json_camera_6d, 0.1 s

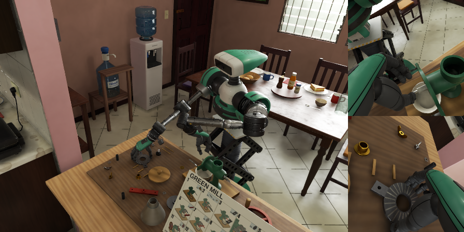R -187 255 1495, -4 85 53, -94 14 -30, 84, tips 15 -2 125, 21 95 125, 4 100 125, -12 91 122, -27 91 109. L 158 184 1304, 11 95 29, -81 25 -53, 26, tips 15 -26 125, 24 -67 125, 6 -67 125, -10 -40 66, -21 -39 59. Base. Camera 1026, 4 -85 -52
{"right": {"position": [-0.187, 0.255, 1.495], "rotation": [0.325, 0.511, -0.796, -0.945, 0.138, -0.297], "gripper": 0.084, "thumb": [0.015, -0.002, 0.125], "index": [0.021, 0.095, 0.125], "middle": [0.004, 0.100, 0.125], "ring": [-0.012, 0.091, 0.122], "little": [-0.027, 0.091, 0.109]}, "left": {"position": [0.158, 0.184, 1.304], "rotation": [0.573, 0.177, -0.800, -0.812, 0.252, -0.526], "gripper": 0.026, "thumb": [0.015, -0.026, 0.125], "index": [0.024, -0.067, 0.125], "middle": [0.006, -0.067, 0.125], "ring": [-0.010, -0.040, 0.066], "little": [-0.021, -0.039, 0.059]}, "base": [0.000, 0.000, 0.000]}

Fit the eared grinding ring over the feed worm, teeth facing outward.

{"right": {"position": [-0.186, 0.247, 1.491], "rotation": [0.325, 0.511, -0.796, -0.945, 0.148, -0.291], "gripper": 0.067, "thumb": [0.016, 0.018, 0.126], "index": [0.020, 0.078, 0.126], "middle": [0.004, 0.094, 0.126], "ring": [-0.012, 0.091, 0.122], "little": [-0.027, 0.094, 0.108]}, "left": {"position": [0.157, 0.184, 1.304], "rotation": [0.573, 0.177, -0.800, -0.812, 0.252, -0.526], "gripper": 0.026, "thumb": [0.015, -0.025, 0.125], "index": [0.024, -0.067, 0.125], "middle": [0.006, -0.067, 0.125], "ring": [-0.010, -0.040, 0.066], "little": [-0.021, -0.039, 0.059]}, "base": [0.000, 0.000, 0.000]}
